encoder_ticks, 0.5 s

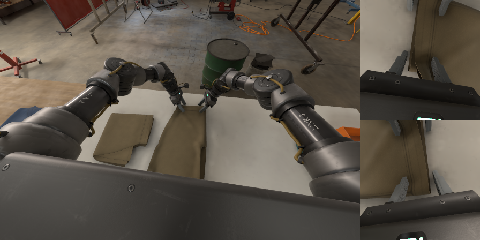R joints 81 2 -131 41 -33 46 -123, 632 -59 19, -15 45 -88, 99 12 -11, 58. L joints 79 6 -118 46 -42 35 -125, 624 55 19, -10 -47 -88, -99 1 12, 56. Torso joints 796. Base. Head 8 58. Camera 117 10 658, 53 7 -85, 14 -99 0
2970,2069,558,2516,1678,2568,650,58,2951,2114,704,2575,1569,2442,628,56,796,0,0,2048,2138,2707

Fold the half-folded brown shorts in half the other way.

2967,2058,542,2499,1672,2605,650,39,2948,2109,698,2567,1563,2466,625,39,796,0,0,2048,2138,2707
